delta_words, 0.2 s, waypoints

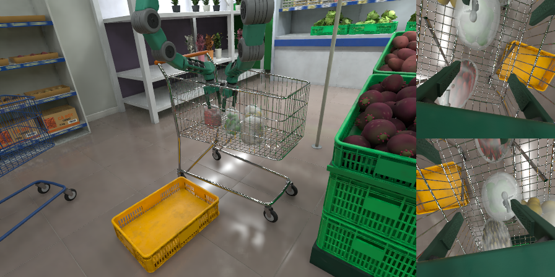R 100 510 1449, -13 99 11, 65 0 76, 104. L 9 512 1525, 14 98 -12, -65 0 -76, 104. Base. Camera 1220, -3 45 89, 100 7 0

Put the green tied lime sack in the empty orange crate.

R right 42 near 5 tipnear 1 cw 3 tipright 1 L right 45 down 1 away 3 tipnear 1 cw 3 tipright 1 B500500500
